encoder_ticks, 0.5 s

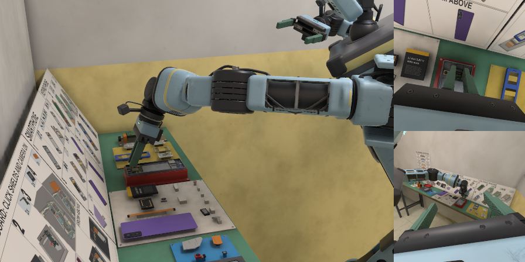R joints 114 120 -61 140 -4 39 -84, 322 -291 361, 54 84 -7, 79 -48 37, 110. L joints 124 10 -106 55 -102 75 79, 720 144 54, 37 22 -90, 51 -86 -1, 18. Torso joints 379. Base. Camera 195 1258 501, 28 -92 -29, -96 -28 -4
3349,3417,1350,3637,1999,2487,1098,110,3459,2164,839,2671,884,2896,2945,18,379,0,0,2048

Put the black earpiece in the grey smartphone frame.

3350,3417,1350,3637,1999,2487,1098,110,3441,2146,841,2603,887,2879,2901,16,379,0,0,2048
